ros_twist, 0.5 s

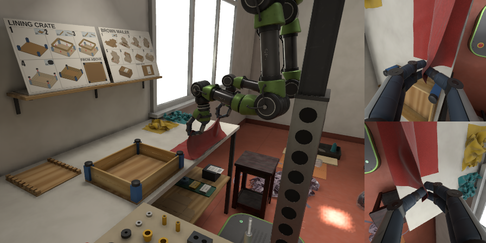R 383 -203 135, 47 1 -88, 88 1 47, 0, tips 0 -6 145, 12 6 147, -12 6 147. L 378 164 134, 47 0 -88, -88 -1 -47, 0, tips 0 5 145, 12 -6 147, -12 -5 147. Base. Camera -163 1131 553, 50 -81 -31, -85 -53 2

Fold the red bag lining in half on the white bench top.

right_twist: {linear: {x: 0.074, y: 0.019, z: -0.040}, angular: {x: 0.00, y: 0.08, z: 0.04}}
right_gripper: {position: 0.000}
right_thumb: {thumb_x: 0.000, thumb_y: 0.000, thumb_z: 0.000}
right_index: {index_x: 0.000, index_y: 0.000, index_z: 0.000}
right_middle: {middle_x: 0.000, middle_y: 0.000, middle_z: 0.000}
left_twist: {linear: {x: 0.043, y: 0.023, z: -0.039}, angular: {x: 0.00, y: 0.08, z: 0.05}}
left_gripper: {position: 0.000}
left_thumb: {thumb_x: 0.000, thumb_y: 0.000, thumb_z: 0.000}
left_index: {index_x: 0.000, index_y: 0.000, index_z: 0.000}
left_middle: {middle_x: 0.000, middle_y: 0.000, middle_z: 0.000}
cmd_vel: {linear: {x: 0.000, y: 0.000}, angular: {z: 0.000}}
